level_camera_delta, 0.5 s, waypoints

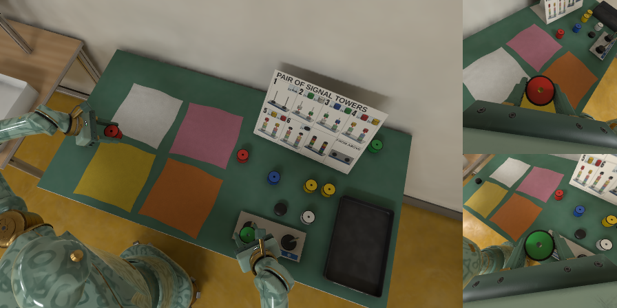R 42 916 96, -26 75 61, 92 -1 40, 49. L -395 930 426, 65 74 15, 23 0 -97, 49. Base. Camera 2005, 0 94 35, 100 0 0

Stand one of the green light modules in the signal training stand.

R500501501500500500494 L501501501500500500494 B500387578
